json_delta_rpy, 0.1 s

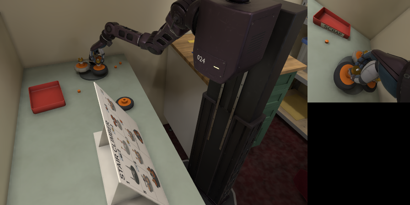R 196 -680 106, -1 1 -100, 78 -63 -1, 26, tips 14 20 105, 20 59 105, 5 58 105, -8 34 51, -18 33 46. Base. Camera 629 371 746, -47 -60 -65, -80 61 2

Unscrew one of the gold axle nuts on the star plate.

{"arm": {"rotation": {"roll": -0.2, "pitch": 0.0, "yaw": -12.8}, "grip": 0.33, "index": {"index_x": 0.0, "index_y": -1.5, "index_z": 0.0}, "ring": {"ring_x": 0.0, "ring_y": 0.0, "ring_z": 1.0}, "little": {"little_x": -0.7, "little_y": 0.0, "little_z": 1.3}}}
